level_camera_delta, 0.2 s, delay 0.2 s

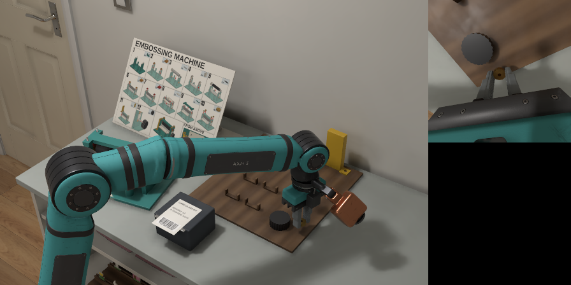R 196 1073 1146, -1 100 0, 80 1 60, 24. Base. Camera 1117, -2 58 81, 100 3 0

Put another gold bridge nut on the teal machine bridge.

R438429526501414500476 B500500500
